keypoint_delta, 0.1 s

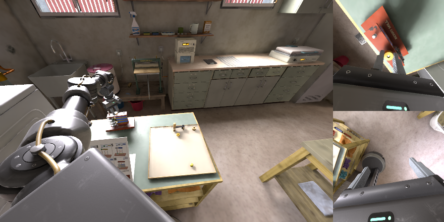R 613 342 -26, 0 100 0, 82 0 -57, 110. L -391 595 655, 0 100 0, -58 0 -81, 24. Base. Head 35 41. Camera 1545, 0 66 75, 100 0 0

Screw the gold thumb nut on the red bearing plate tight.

R500500500 L500500500514500520486499481 B500500500
